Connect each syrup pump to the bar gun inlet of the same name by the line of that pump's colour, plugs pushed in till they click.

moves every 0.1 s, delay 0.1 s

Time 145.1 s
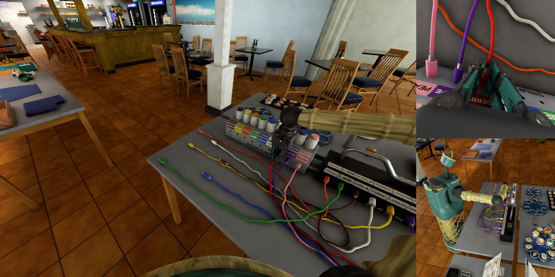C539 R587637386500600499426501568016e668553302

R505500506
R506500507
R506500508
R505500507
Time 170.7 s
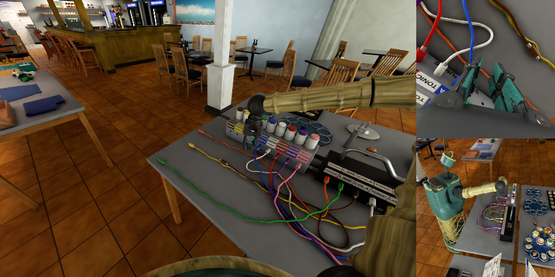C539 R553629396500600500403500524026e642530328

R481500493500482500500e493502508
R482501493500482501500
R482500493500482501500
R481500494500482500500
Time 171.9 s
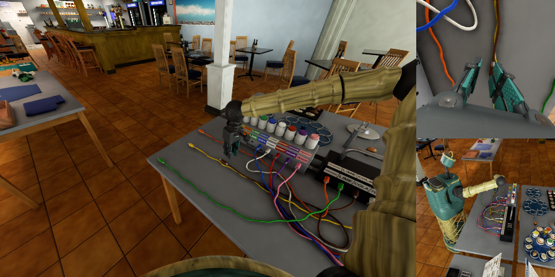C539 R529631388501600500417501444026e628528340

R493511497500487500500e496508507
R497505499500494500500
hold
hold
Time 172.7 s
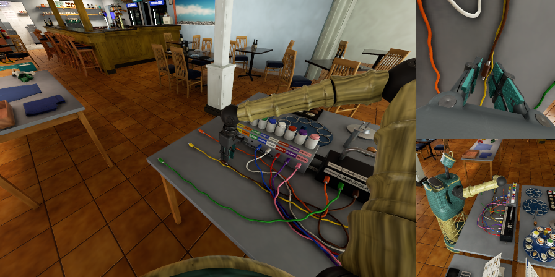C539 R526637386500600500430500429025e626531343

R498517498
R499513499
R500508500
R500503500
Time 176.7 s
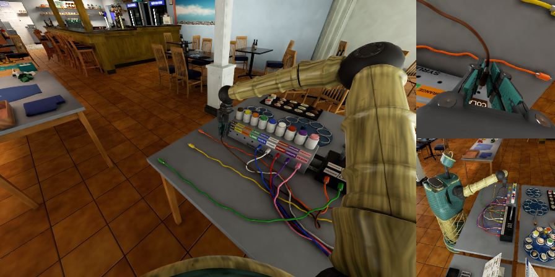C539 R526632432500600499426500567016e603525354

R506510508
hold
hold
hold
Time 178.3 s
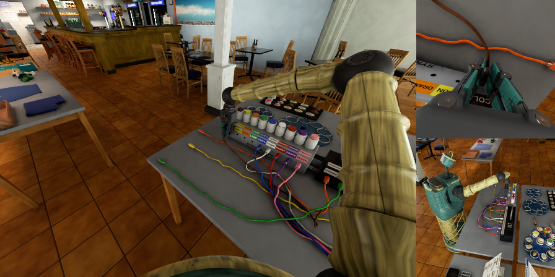C539 R531636438500600500426500568016e603530356

R501500502
hold
hold
R501500503
R503500504
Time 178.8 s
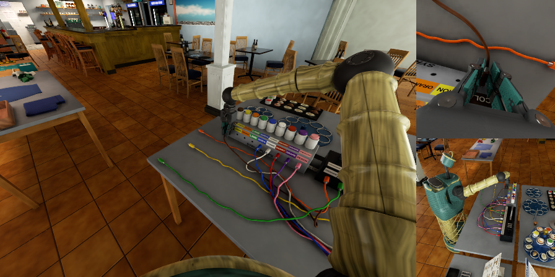C539 R531636438500600500426500567016e603530356

R503500504
R504500505
R505500506
R505500507
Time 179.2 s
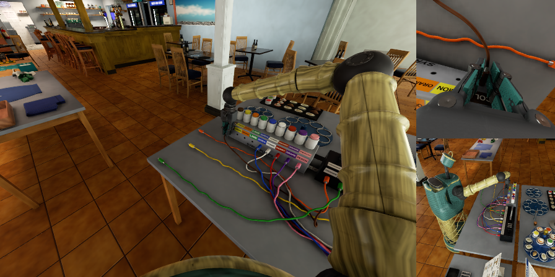C539 R532636439499600499426500567016e604531357

R506500508
R506500508
R505500507
hold
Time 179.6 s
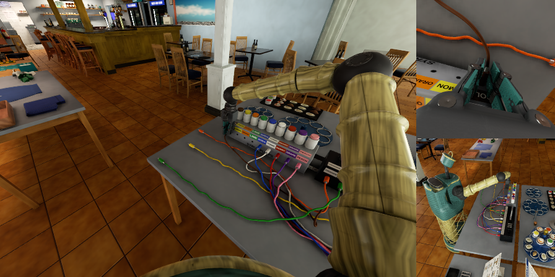C539 R532636440499600498426500567016e604531357

hold
R502500503
R499500500
Re500500500
hold
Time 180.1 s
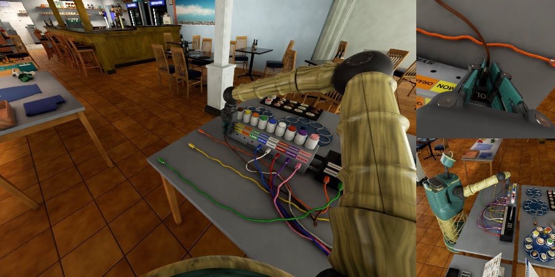C539 R532636439500600499426500567016e603530356

hold
hold
R500499500500500500511
hold
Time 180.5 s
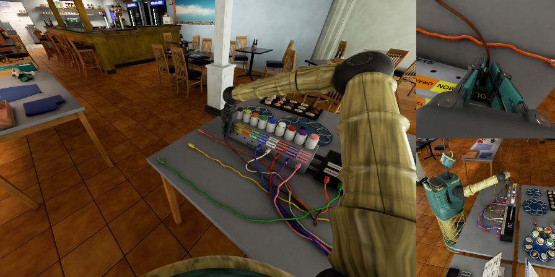C539 R532636439500600500426500567016e604531356

hold
hold
R496494496
R491484491
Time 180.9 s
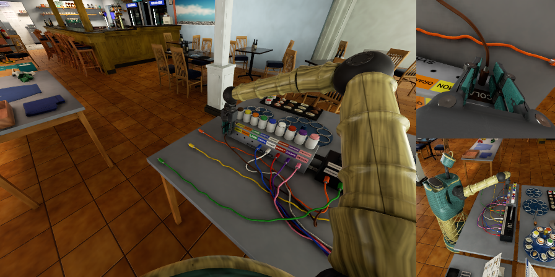C539 R532635439500600500426500567027e604531356

R486479488500496500500
R483483488500489500500e498494498
R481490491500483500500e497500501
R480497492500481500500e494502504
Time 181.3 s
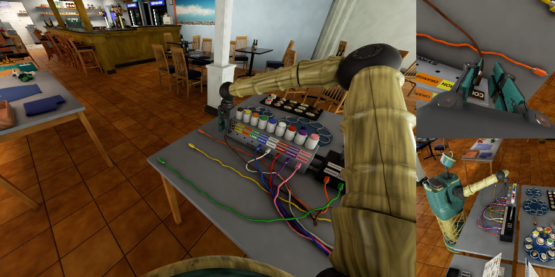C539 R526628435500600500419500559027e603526355

R478500492500481500500e491502505
R477500492500481500500e490503506
R478500493500481500500e490504506
R479501493500481500500e491503505
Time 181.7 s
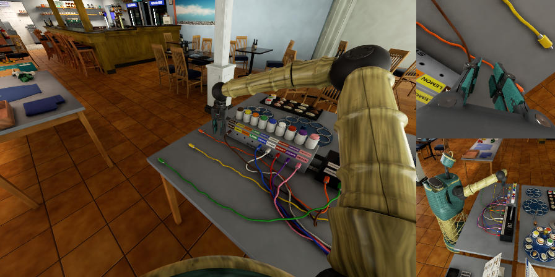C539 R516628432500600500405500532027e600527356

R479502492499481500500e490504506
R478501492499481500500e490504506
R478501493500481500500
R479502493500481500500
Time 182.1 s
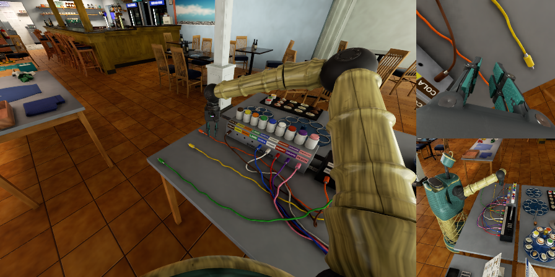C539 R507629428500600499400500504027e595529359

R479501492500481501500
R478501492500481501500e491505505
R479501493500481500500e490506505
R478501493500481500500e488505505
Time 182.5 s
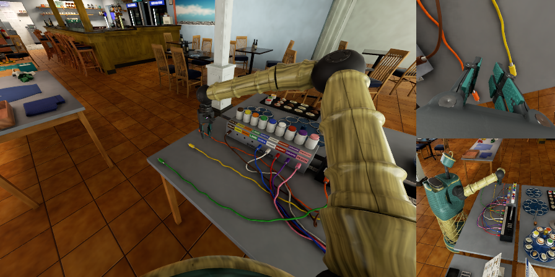C539 R498629425500600500403500474027e590530361

R478501493500481500500e488504505
R478502492500481500500e488506506
R479504493500481500500
R480506493500481501500
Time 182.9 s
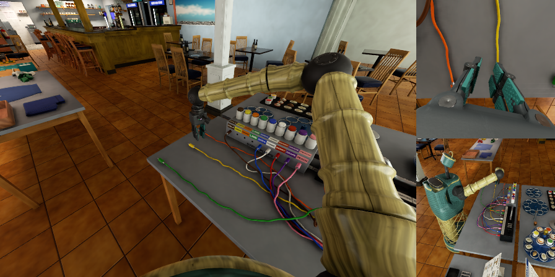C539 R488630422501600500415500447027e585532364

R482509494500482501500
R487514495500482500500
R492513497500486500500
Re499507503
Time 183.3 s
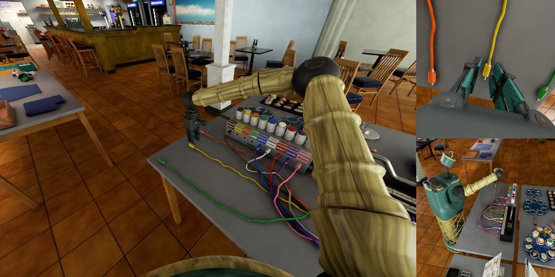C539 R481635420500600500433500426027e580535366

hold
hold
hold
R498507498
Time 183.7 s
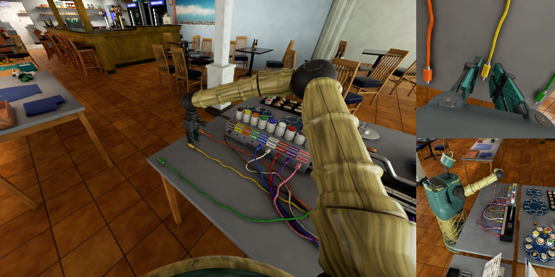C539 R481636420500600500435500424027e580537367

R498514496500500501500
R498518496
R499517498500500501500
R499515499e501510503
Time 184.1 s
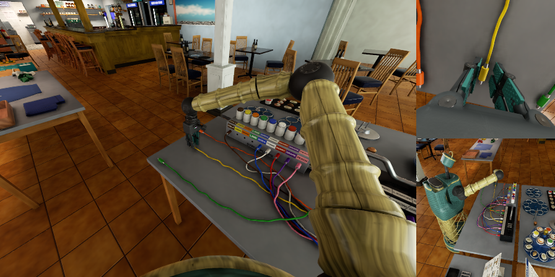C539 R480643419499600500435499424027e579540368

R500512500
R500508500
R500505499
hold
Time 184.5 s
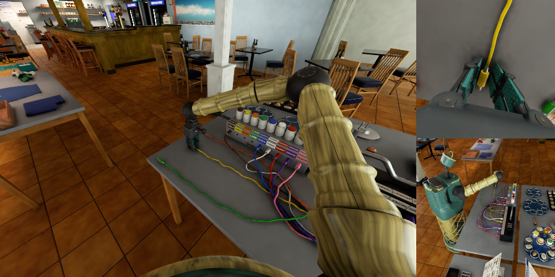C539 R480647419499600500435499424027e579542368

R500501500
R500501500500500500473
hold
hold
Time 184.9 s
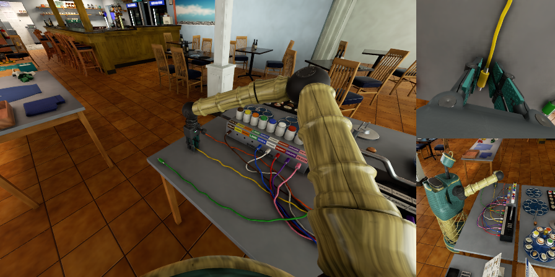C539 R480647419499600500435499424018e579542368

hold
hold
hold
R501488500500501500500
R504476500500503500500
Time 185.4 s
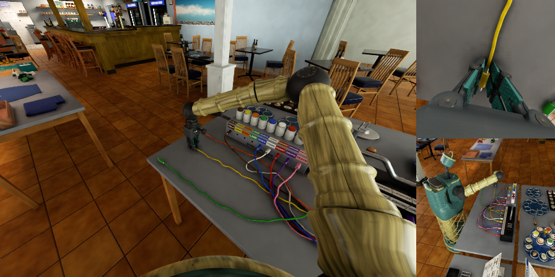C539 R480645418499600500434499425016e579541368

R507471500500509500500e510486493
R510474500500515500500e511488493
R512477501499518500500e511486492
R515478501499519500500e511485492
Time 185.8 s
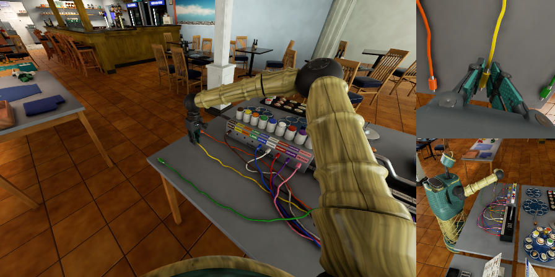C539 R484634419498600500423499436016e583536366

R518481501500519499500e513486491
R520484501500519499500e514488491
R522488501499519499500e516490491
R524491501499519500500
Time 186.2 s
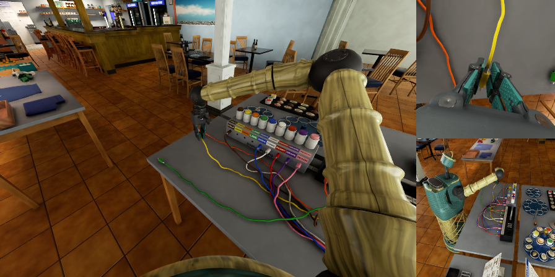C539 R492627419499600500408499461016e588530362

R525493501500519500500
R526495500500519499500
R526497500500519499500e517495491
R526499500500519499500e518497491
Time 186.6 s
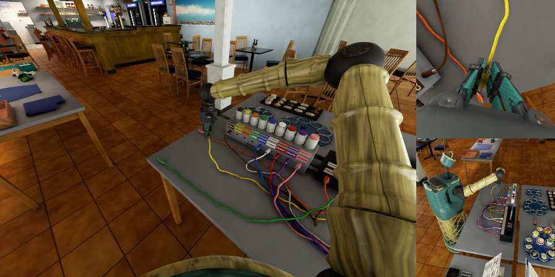C539 R503624419499600500401499490016e596526357

R526500500500519499500e517496491
R526500501500519500500
R525501500499519500500
R525501501500519499500
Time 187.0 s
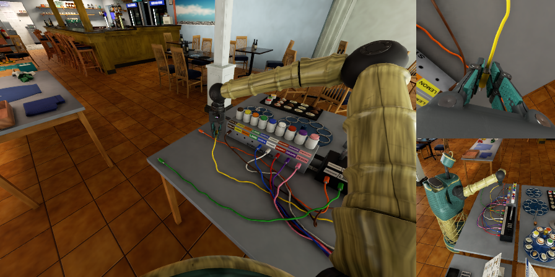C539 R515625420499600500402499519016e604525353

R525503502500518499500e514499492
R525505502500518499500e515502493
R524507503500519500500
R522510505500519500500
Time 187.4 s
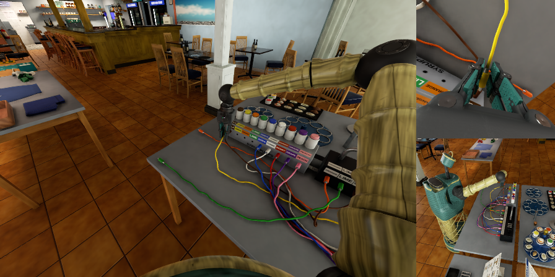C539 R526627420500600500411500546016e610524349

R520514507500517499500
R519517509500515499500
R516519511500509500500e505511503
R513518510500503500500e504513504
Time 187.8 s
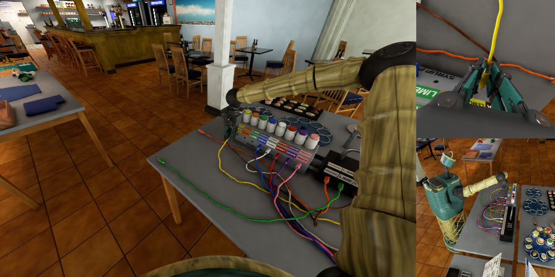C539 R536634425500600499426500567016e614526349

R507511507
hold
R499499499
hold
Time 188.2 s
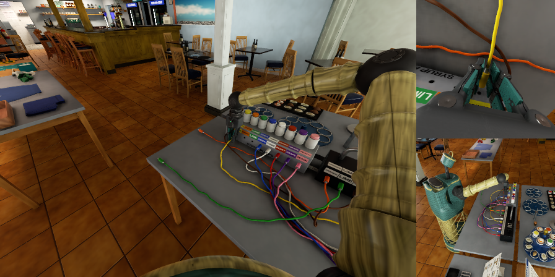C539 R538637426500600499426500567016e614528350

hold
hold
R499499501
R500498502
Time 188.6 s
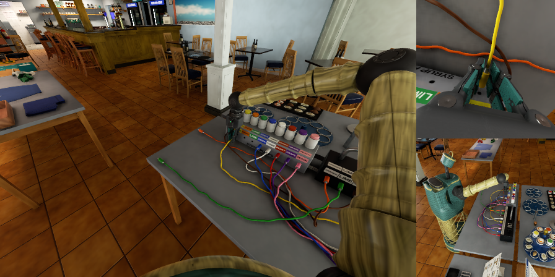C539 R538637426500600500426500567016e614528350

R501499503
R503500504
R503500504
R503499504
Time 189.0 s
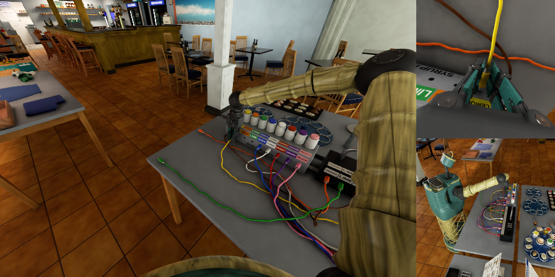C539 R539637428500600499426500567016e614528350

R503499504
R503499504
R504500505
R504500505
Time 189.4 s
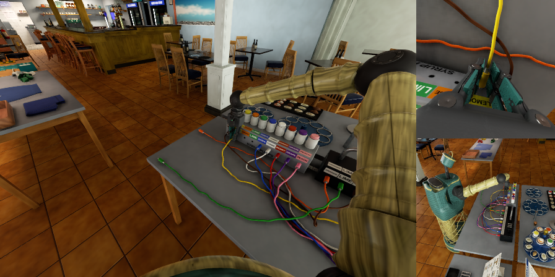C539 R540637430500600499426500568016e614529350

R504500505
R505500506
R506500507
R507500508
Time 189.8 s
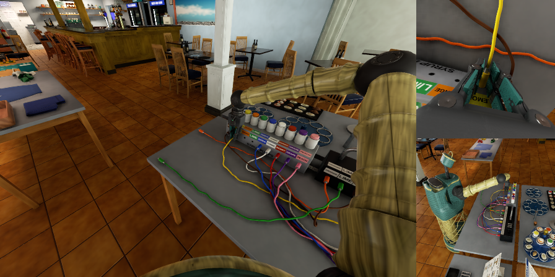C539 R541637430499600499426501567016e614529351

R506500508
hold
hold
R502500503
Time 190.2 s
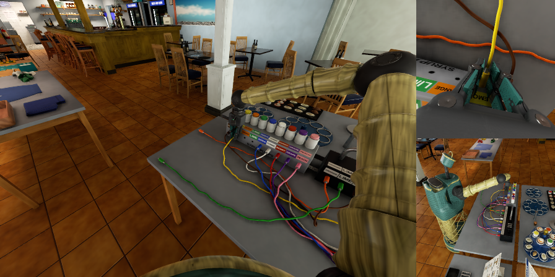C539 R542637431499600498426501567016e614530351

R499500500e502500499
R499500499
hold
hold
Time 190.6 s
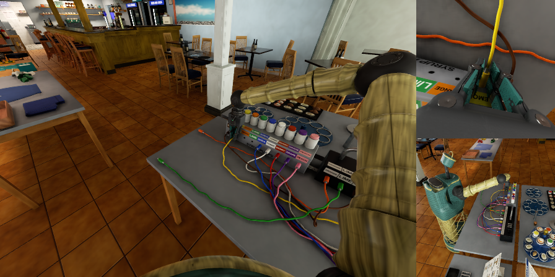C539 R541637431500600500426500567016e614530350

R499500499500500500511
hold
hold
R500499500
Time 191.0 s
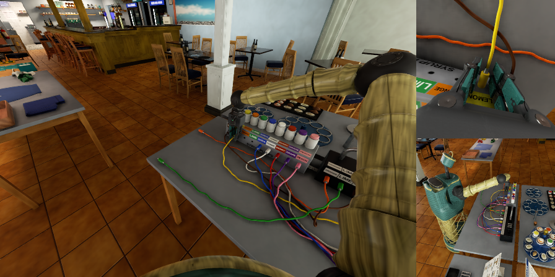C539 R541637430500600500426500567027e614530350

R497493497
R492484492
R483479487500496500500
R473481484500490500500e493490499
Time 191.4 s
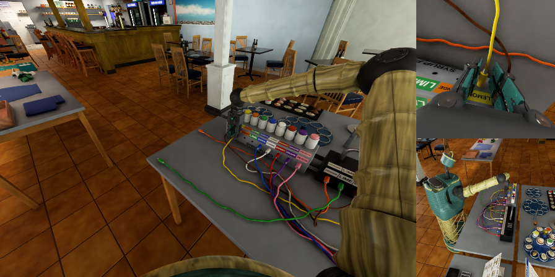C539 R539633428500600500425500567027e614528349

R466488483500485500500e490495503
R463496484500482500500e485497507
R462500485500482500500e481498509
R460501484500481500500e479499510
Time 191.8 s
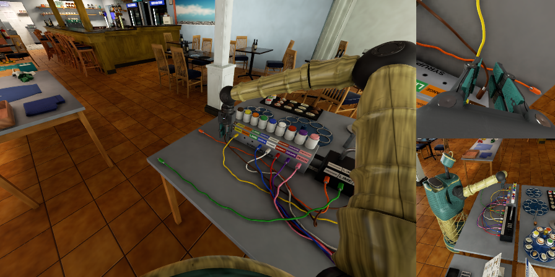C539 R522629421500600500410500544027e607524351

R460501484500481500500e479500510
R461500484500482500500e479501510
R462500484499482501500
R461500484499482501500
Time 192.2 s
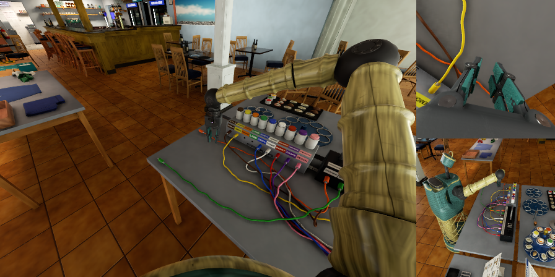C539 R507629414501600500402501521027e600524355

R461501485500482500500e474501510
R460500484500482500500e476502509
R462500484500482501500e476503509
R462500485500481501500e475502508
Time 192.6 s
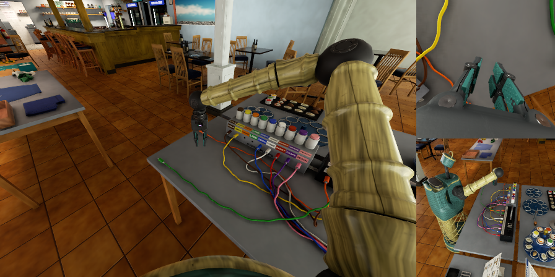C539 R490629408501600500400501493027e589524359

R461501485500481500500e473503508
R461501485500482500500e472504508
R461501484500482501500e472504507
R462500484500482501500e472505507
